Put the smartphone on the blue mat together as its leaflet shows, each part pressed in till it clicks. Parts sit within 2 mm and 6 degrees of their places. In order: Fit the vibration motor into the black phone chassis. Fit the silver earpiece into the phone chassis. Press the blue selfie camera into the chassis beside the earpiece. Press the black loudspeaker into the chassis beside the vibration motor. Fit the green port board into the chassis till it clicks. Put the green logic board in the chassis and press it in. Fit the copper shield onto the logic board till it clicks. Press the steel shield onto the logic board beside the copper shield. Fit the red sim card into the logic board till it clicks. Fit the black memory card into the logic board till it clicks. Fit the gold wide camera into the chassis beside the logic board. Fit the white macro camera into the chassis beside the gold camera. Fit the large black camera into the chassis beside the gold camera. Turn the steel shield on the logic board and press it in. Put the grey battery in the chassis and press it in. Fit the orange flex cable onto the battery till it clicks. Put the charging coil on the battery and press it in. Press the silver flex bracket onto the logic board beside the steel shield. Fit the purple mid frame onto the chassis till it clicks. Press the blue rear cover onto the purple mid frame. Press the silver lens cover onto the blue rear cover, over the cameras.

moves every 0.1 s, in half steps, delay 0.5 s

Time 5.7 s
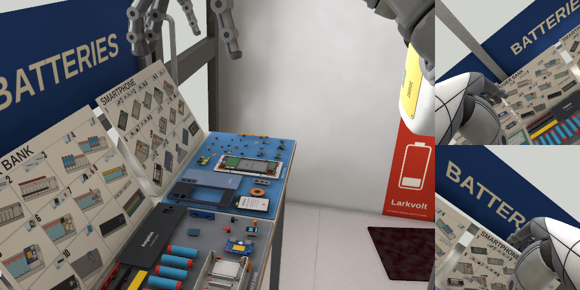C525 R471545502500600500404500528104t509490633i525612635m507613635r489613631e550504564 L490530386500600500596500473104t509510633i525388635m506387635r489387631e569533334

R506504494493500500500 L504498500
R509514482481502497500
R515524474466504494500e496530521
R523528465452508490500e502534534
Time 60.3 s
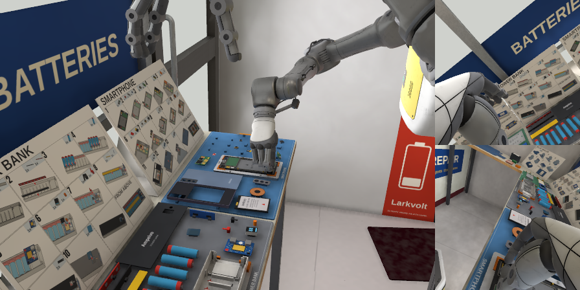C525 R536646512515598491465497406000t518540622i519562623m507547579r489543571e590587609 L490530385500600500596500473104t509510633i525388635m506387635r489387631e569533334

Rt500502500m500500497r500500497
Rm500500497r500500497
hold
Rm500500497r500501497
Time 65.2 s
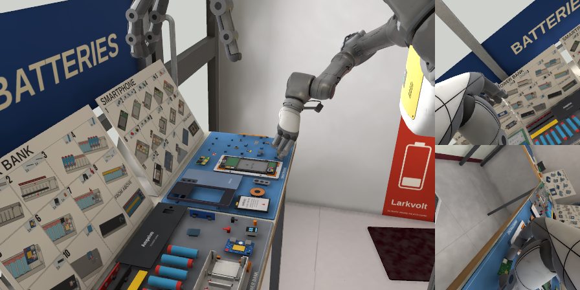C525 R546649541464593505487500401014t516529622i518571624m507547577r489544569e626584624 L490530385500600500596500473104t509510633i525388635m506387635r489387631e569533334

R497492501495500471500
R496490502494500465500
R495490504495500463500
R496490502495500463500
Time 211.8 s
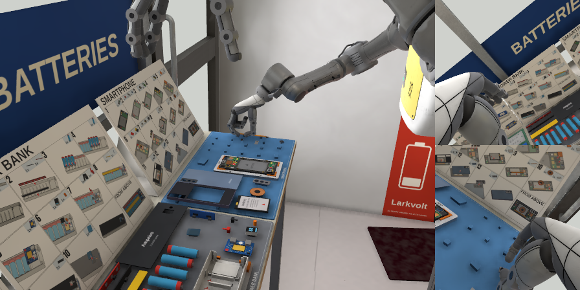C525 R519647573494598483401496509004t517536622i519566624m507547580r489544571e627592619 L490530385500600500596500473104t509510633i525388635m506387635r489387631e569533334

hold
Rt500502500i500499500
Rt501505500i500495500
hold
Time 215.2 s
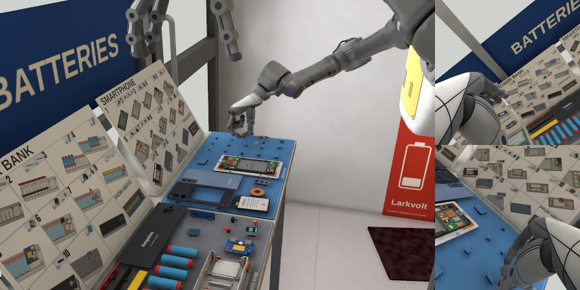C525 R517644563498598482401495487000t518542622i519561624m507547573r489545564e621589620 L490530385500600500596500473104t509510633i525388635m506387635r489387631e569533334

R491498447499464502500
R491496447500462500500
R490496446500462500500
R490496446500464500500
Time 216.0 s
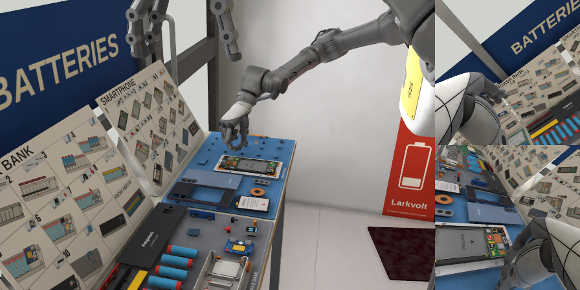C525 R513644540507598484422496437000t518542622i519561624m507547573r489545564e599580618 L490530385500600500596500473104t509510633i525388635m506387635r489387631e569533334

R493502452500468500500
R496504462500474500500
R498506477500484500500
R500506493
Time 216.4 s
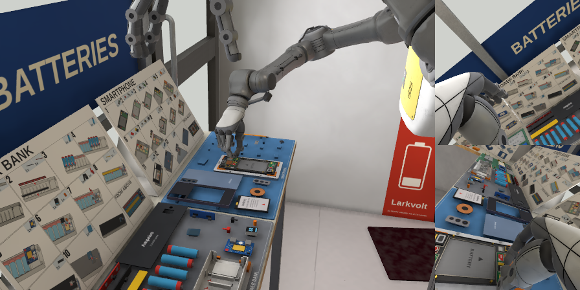C525 R511644527512598487445495416000t518542622i519561624m507547573r489545564e583576610 L490530385500600500596500473104t509510633i525388635m506387635r489387631e569533334

R502508501
R503508502
hold
hold
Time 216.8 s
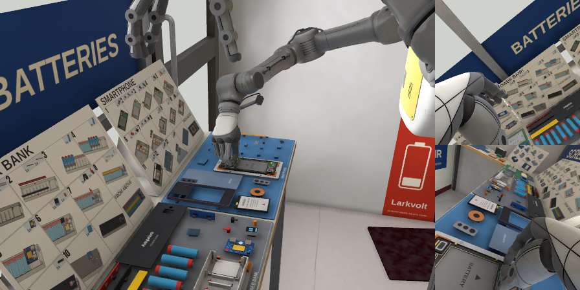C525 R509645519514598489461496408000t518542622i519561624m507547573r489545564e576576604 L490530385500600500596500473104t509510633i525388635m506387635r489387631e569533334

R503502499
R503504499e495498497
R502506501
R503508502
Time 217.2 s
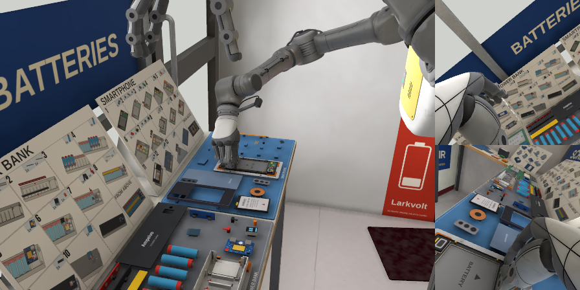C525 R509647519515598489462496407000t518542623i519561624m507547573r489545564e575578603 L490530385500600500596500473104t509510633i525388635m506387635r489387631e569533334

R503510502
R503512502
hold
hold
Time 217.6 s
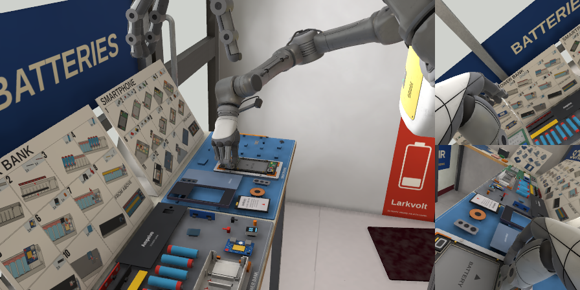C525 R509647519514598489462496408000t518542622i519560624m507547573r489545564e575577603 L490530385500600500596500473104t509510633i525388635m506387635r489387631e569533334

R503504499
R503498499t501504499i500497499
R504496500t500501500i500499500
Rt500500499i500501500
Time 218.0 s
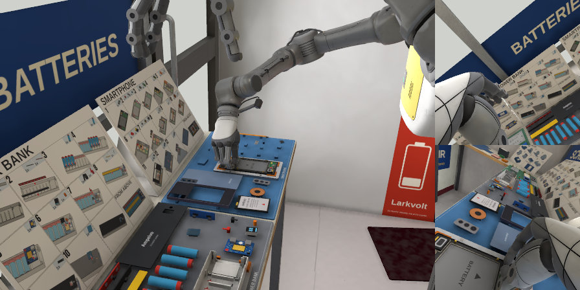C525 R509647519514598489462495407000t518542622i520561624m507547573r489545564e574577602 L490530385500600500596500473104t509510633i525388635m506387635r489387631e569533334

Rt500499500
Ri500502500
R502498501t500498500i500502500
Rt499496500i499504500m500500501r500500501
Rm500500504r500499504
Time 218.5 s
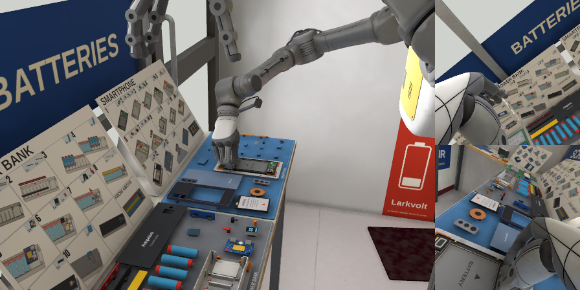C525 R509647519515598490462496408000t518541622i519560624m507547573r489545564e574577603 L490530385500600500596500473104t509510633i525388635m506387635r489387631e569533334

Rm500500506r500499505
Rt500498500m500499504
Rm500500502r500500502
R503496502
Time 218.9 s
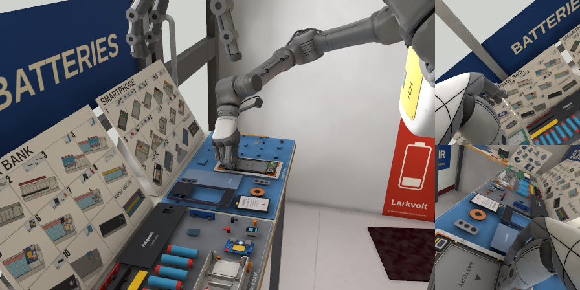C525 R509647519514598489462496408000t518540622i519562624m507547573r489545564e575577603 L490530385500600500596500473104t509510633i525388635m506387635r489387631e569533334

R503494502
R502490501m500500501r500500501
R502486501m500500502
R493482503r500500501
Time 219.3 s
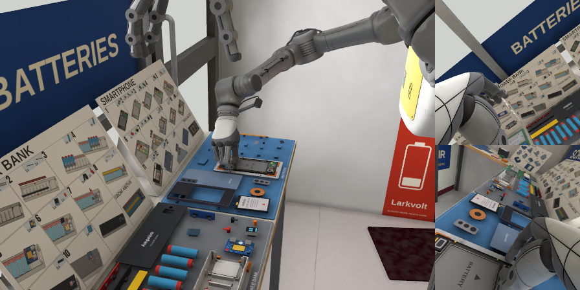C525 R509647519515598489462496408003t517537622i519565624m507546578r489544569e574577603 L490530385500600500596500473104t509510633i525388635m506387635r489387631e569533334

R486482507r500500501
R483486508
R486490507
R494494506
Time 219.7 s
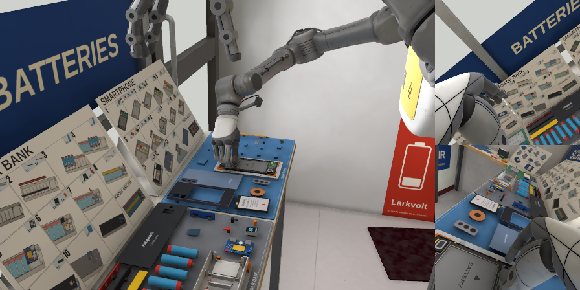C525 R509645519514598489462496408004t517536622i519565624m507546578r489544570e575577603 L490530385500600500596500473104t509510633i525388635m506387635r489387631e569533334

hold
hold
hold
R511500509500496500500t500499500i500501500
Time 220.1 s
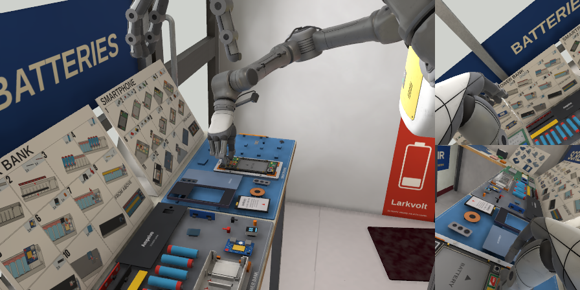C525 R506643520515598489462496408004t517536622i519565624m507546580r489544571e573575603 L490530385500600500596500473104t509510633i525388635m506387635r489387631e569533334

R520500520500492500500
R532498535500488500500
R543498547500484500500t500499500
R555498559500480500500
R565500568500476500500e542482539
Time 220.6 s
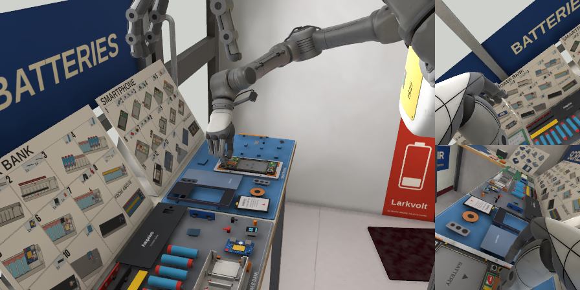C525 R505642521515598489462496408004t517536622i519565624m507546580r489544571e573575602 L490530385500600500596500473104t509510633i525388635m506387635r489387631e569533334

R569498573500474500500
R569498573501474498500
R569500573499474497500
R569500573499474497500
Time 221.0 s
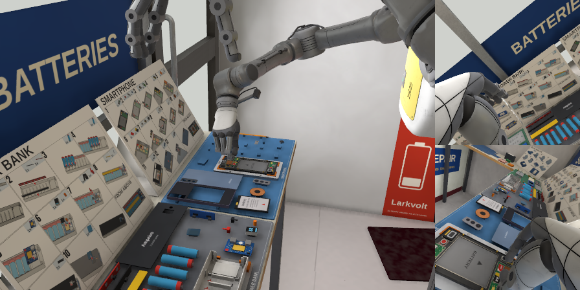C525 R511642527515598491470496405005t517535622i519566624m507547580r489544571e577574607 L490530385500600500596500473104t509510633i525388635m506387635r489387631e569533334

R571500574501474498500
R568498572501474498500
R562500566501476498500e535480520
R552500555501480498500e528482516
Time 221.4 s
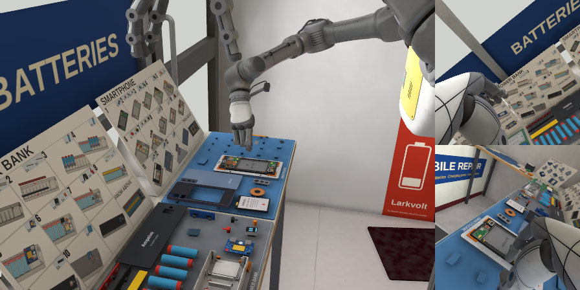C525 R525642542515599494487496401006t517534622i519566624m507547580r489544571e588570615 L490530385500600500596500473104t509510633i525388635m506387635r489387631e569533334

R539504542501484498500e518490509
R528508530501490498500
R516506515
R507502504501498498500
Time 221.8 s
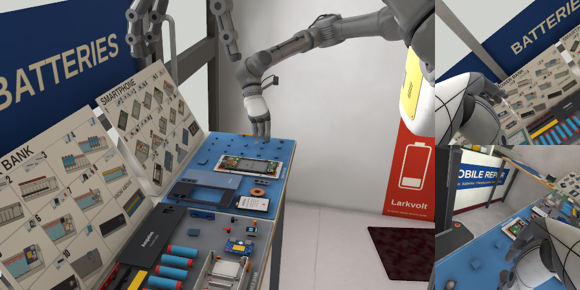C525 R540642559516599497508496400006t517534622i519566624m507547580r489544571e601566623 L490530385500600500596500473104t509510633i525388635m506387635r489387631e569533334

hold
hold
R512506503
R523512505500502500500
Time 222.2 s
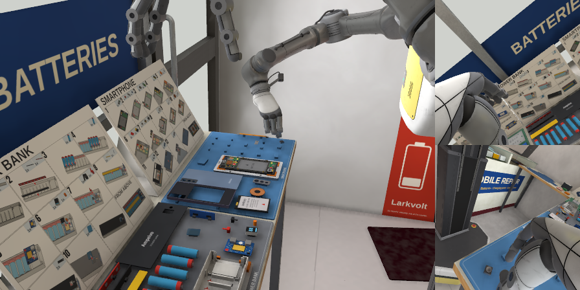C525 R547643566517599499517496402006t517534622i519566624m507547580r489544571e605564625 L490530385500600500596500473104t509510633i525388635m506387635r489387631e569533334

R526516505
R519518503
R511516502
R503512502
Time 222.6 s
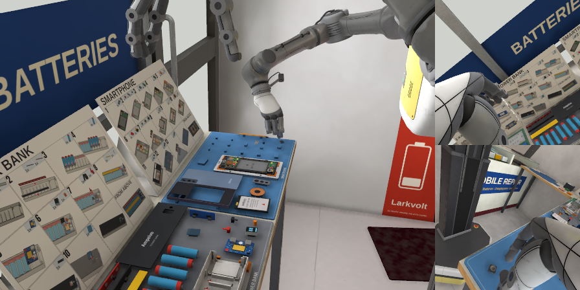C525 R548644567517598500518497402006t517534622i519566624m507547580r489544571e605564625 L490530385500600500596500473104t509510633i525388635m506387635r489387631e569533334

R502508501
R503508499
hold
hold
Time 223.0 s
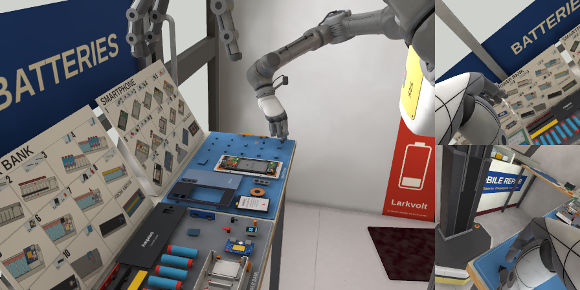C525 R552647568517598500517497402006t517534622i519566624m507547580r489544571e608565626 L490530385500600500596500473104t509510633i525388635m506387635r489387631e569533334

Rt500502500i500498500
Rt501505500i501495500
hold
Rt501505500i501495500
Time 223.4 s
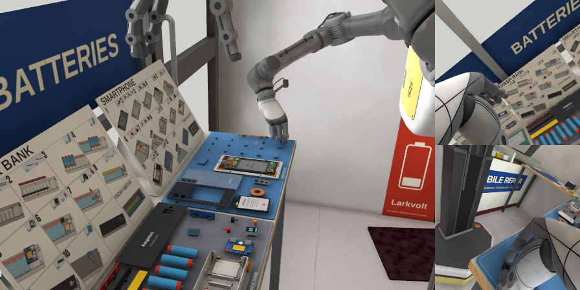C525 R552649568518598500517496402006t517534622i519566624m507547580r489544571e608567625 L490530385500600500596500473104t509510633i525388635m506387635r489387631e569533334

Rt500501500i500499500
R502500501t500503499i500497498m500500499r500500499
Rt500505498i500495497m500500497r500500497
Rt500505498m500500496
Ri501495498r500500497
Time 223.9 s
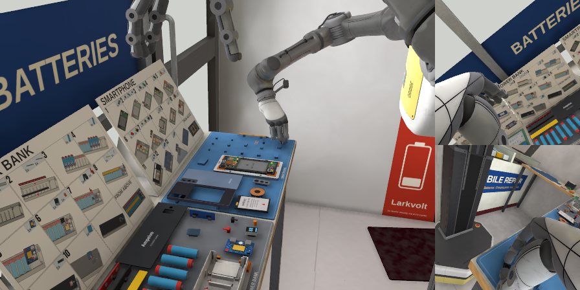C525 R552650568518598500517497402000t518538622i519563624m507547580r489544571e608567625 L490530385500600500596500473104t509510633i525388635m506387635r489387631e569533334

R502498501t500505498m500500497r500500497
R502496501t500505498m500500497r500500497
R502494501m500500497r500500497
R503492499t500506498i500494497m500500497r500501497
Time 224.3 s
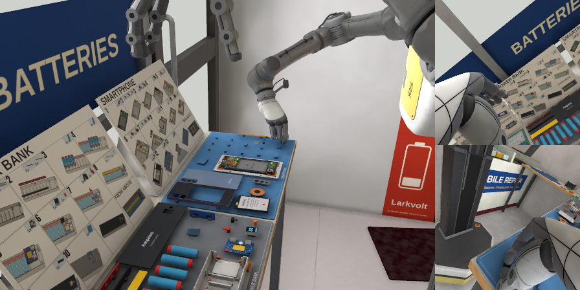C525 R552650568518598500517497402000t518539622i519562624m507547577r489544569e608567625 L490530385500600500596500473104t509510633i525388635m506387635r489387631e569533334

R503488499t500506498m500500497r500501497
R503484499
R502484501t500506498m500501497r500501498
R502484501
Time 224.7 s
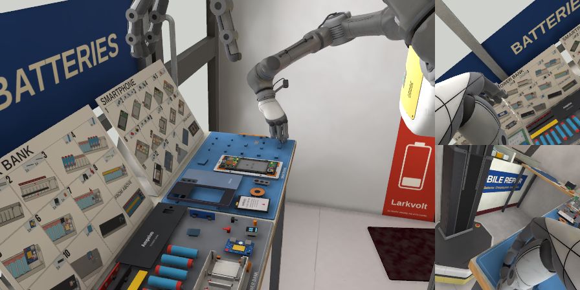C525 R552649568518598500517497402000t518539622i519562624m507547574r489544566e608567625 L490530385500600500596500473104t509510633i525388635m506387635r489387631e569533334

hold
Rt500506498m500501499r500501499
hold
hold
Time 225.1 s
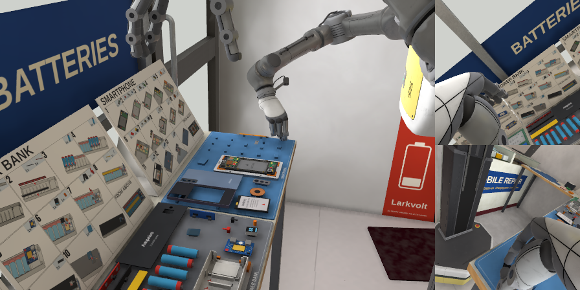C525 R552647568517598500517497402000t518539622i519562624m507547571r489545562e608565626 L490530385500600500596500473104t509510633i525388635m506387635r489387631e569533334

R494492494498504499500
R483486482500508500500
R466488468500512500500
R451492454500516500500e459512483
R438496441500520500500e447518475
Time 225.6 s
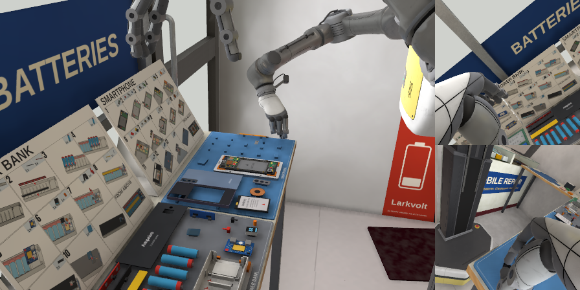C525 R552645568517598500517497402000t518539622i519562624m507549568r489546561e608564626 L490530385500600500596500473104t509510633i525388635m506387635r489387631e569533334

R431498434500522500500e443520470
R427500429500524500500t500506498m500500499e439520465
R425498428499526502500t500506498
R425498428501526503500t500506498
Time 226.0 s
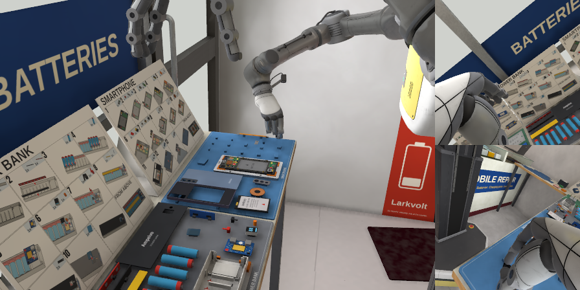C525 R547643563518598498511496401000t518539622i519562624m507549568r489546561e606565625 L490530385500600500596500473104t509510633i525388635m506387635r489387631e569533334

R425498428501526503500t500506498
R425498428501526503500t500506498
R426498431499526502500t500506498e445514453
R434498436498524503500t500506498e448510455
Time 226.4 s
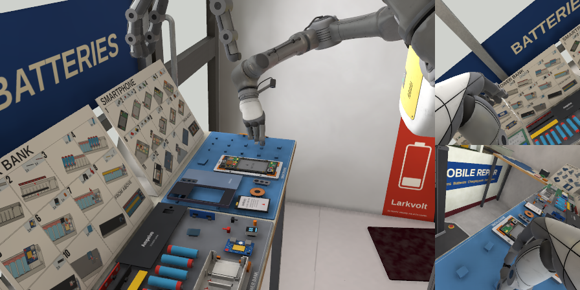C525 R531643548519598496494497400000t518539622i519562624m507549568r489546561e594569619 L490530385500600500596500473104t509510633i525388635m506387635r489387631e569533334

R443500444500520504500t500506498
R458502459501516503500t500506498
R470504473501512503500t500506498
R485508486t499506498
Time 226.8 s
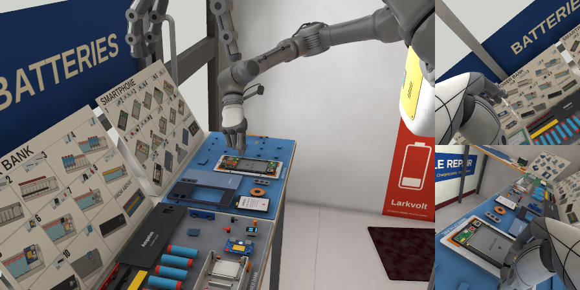C525 R515643533518598493476497403000t518539622i519562624m507549567r489546561e581573610 L490530385500600500596500473104t509510633i525388635m506387635r489387631e569533334

R498510496t499506498
R502510501t499507498
R503508502t499507498
Rt499506498
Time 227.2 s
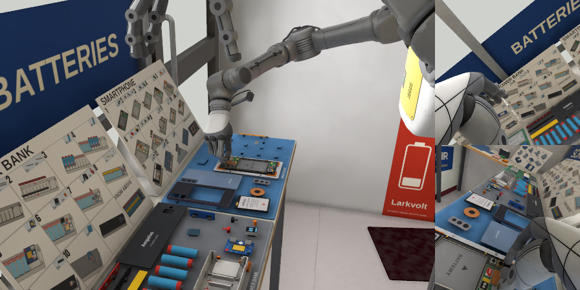C525 R503644522516598490463497407000t518539622i519562624m507549567r489546561e571575600 L490530385500600500596500473104t509510633i525388635m506387635r489387631e569533334

Rt499506497
R502502501t499506497
R502504501t499506497
R503506502t499506498i501494498
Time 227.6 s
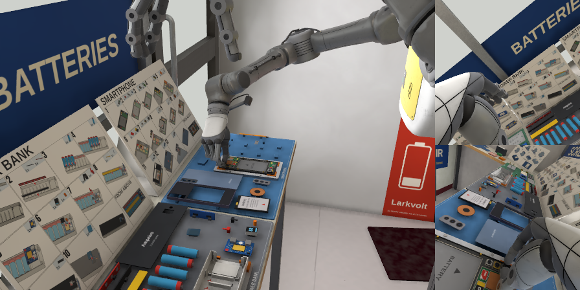C525 R502646521515598490462497408000t518539623i519562624m507549567r489546561e571576599 L490530385500600500596500473104t509510633i525388635m506387635r489387631e569533334

R503508502t499507498
R503510502t499507498
R503514502t499507498
Rt499507498
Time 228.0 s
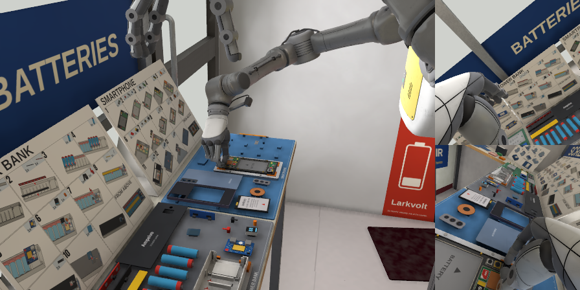C525 R502647521515598490462497408000t518538622i519562624m507549567r489546561e571577599 L490530385500600500596500473104t509510633i525388635m506387635r489387631e569533334

R503510502t499507499
R503504502t499507499
R503498502t499505499i501496498
R503496502t500501499i500498499
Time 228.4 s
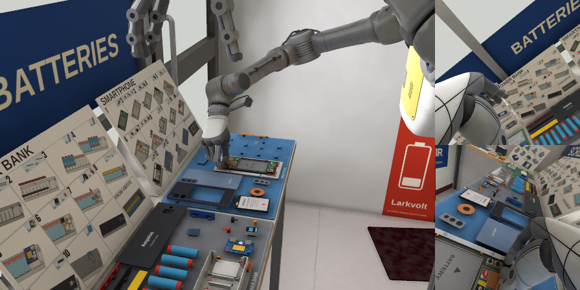C525 R502647521515598490462496408000t518539622i519562624m507549567r489546561e571577599 L490530385500600500596500473104t509510633i525388635m506387635r489387631e569533334

Rt500499499i500500499
Ri500501500
Rt500498500i500502500
Rt500498500i500503500m500500501r500500501
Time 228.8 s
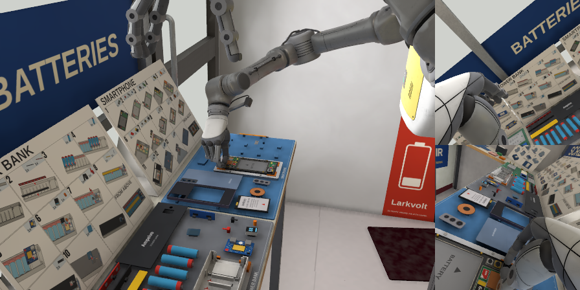C525 R502647521515598490462497408000t518539622i519562624m507549567r489546561e571577599 L490530385500600500596500473104t509510633i525388635m506387635r489387631e569533334

Rt499496501i499505500m500499506r500498505
Rr500497507
Rm499500506r500497507
R503496499m499500506r500499505
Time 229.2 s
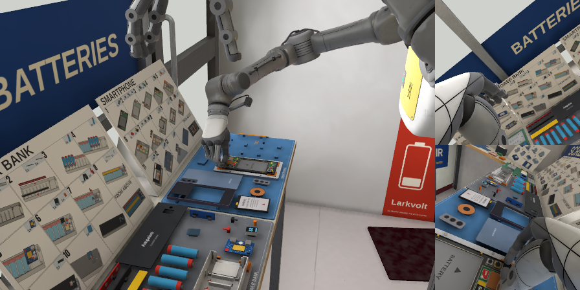C525 R502646521515598490462497408002t518538621i519562624m507549567r489546561e571577599 L490530385500600500596500473104t509510633i525388635m506387635r489387631e569533334

R502494501m500499506
R502490501m500499504r500501502
R501486503m500500502
R495482504m500500501r500500501
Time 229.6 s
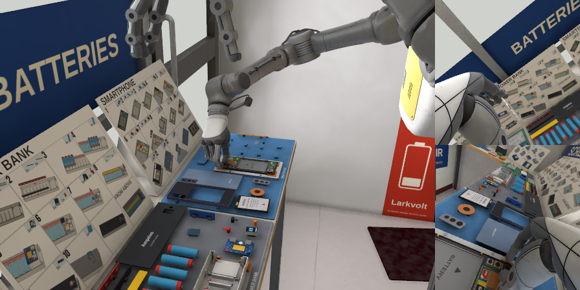C525 R502646521515598490462497408006t517535622i518567624m507547573r489544566e571577599 L490530385500600500596500473104t509510633i525388635m506387635r489387631e569533334

R486482507
R483486508m500500501
R486490507
R494494506
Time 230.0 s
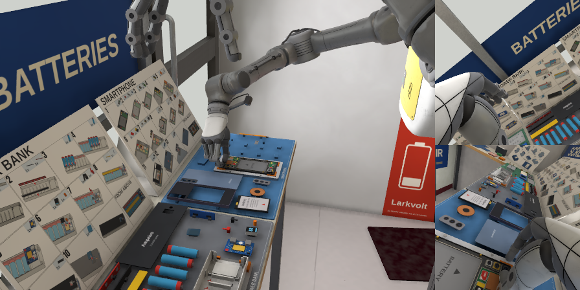C525 R502645521515598490462497408007t517534622i518568624m507546579r489544570e571576599 L490530385500600500596500473104t509510633i525388635m506387635r489387631e569533334

hold
hold
hold
R507500504t500502500i500498500
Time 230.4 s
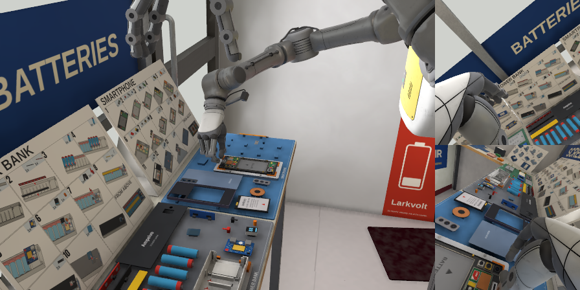C525 R499642522515598490462497408007t517534622i518568624m507546579r489543571e570575599 L490530385500600500596500473104t509510633i525388635m506387635r489387631e569533334

R511502509t500501500
R516504515t500505499i501495498m500501499r500500499
R524504518t500502500i500497500m500501501r500500501
R529506521500502500500t500504499i500496499m500501500r499500500e517496518
R530508524t500500501i500500501m500500501r500500501
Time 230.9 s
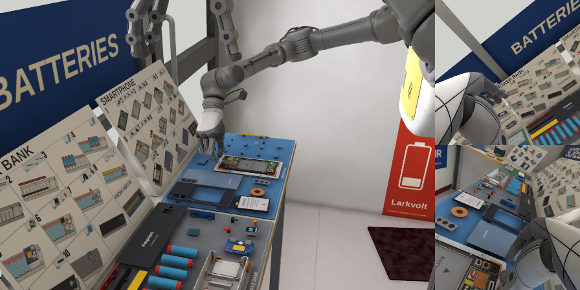C525 R498642522515598490462497408007t517534622i518568624m507546580r489543571e569574599 L490530385500600500596500473104t509510633i525388635m506387635r489387631e569533334

R526508522
R523506520t500499500
R518504516
R514502511
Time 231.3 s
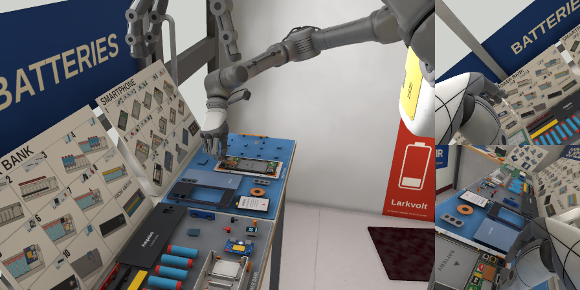C525 R502643525515598490462497408002t518537622i519564623m507547579r489543571e572575601 L490530385500600500596500473104t509510633i525388635m506387635r489387631e569533334

R510502506
hold
hold
hold
